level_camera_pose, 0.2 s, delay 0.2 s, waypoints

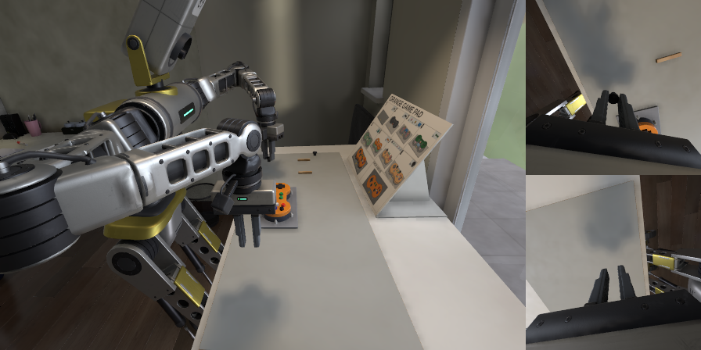R -49 348 440, 0 100 0, -100 0 9, 17. L -3 379 952, 0 100 0, 82 0 -57, 18. Base. Camera 470, -3 43 90, 100 7 0
R488587360500600500400500509017 L499595488500600500582500443018 B500500500

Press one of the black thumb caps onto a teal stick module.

R488587360500600500400500510017 L500592474500600500581500442000
